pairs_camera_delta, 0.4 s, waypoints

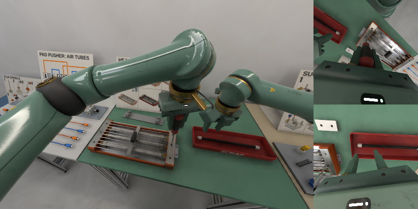R 229 100 438, -1 73 68, 100 -5 7, 46. L 62 64 341, -1 73 68, -98 14 -16, 29. Base. Head -8 43. Camera 472, 0 -73 -68

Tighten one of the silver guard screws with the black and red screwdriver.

R: position x=+0 y=+0 z=+1 rotation rx=-0.1 ry=+0.0 rz=+0.0 | L: position x=+1 y=+5 z=+4 rotation rx=-0.5 ry=+39.9 rz=+36.9 grip=-29 | base forward=+0 left=+0 turn_left=+0.0 | head pan=+0.1 tilt=+0.0
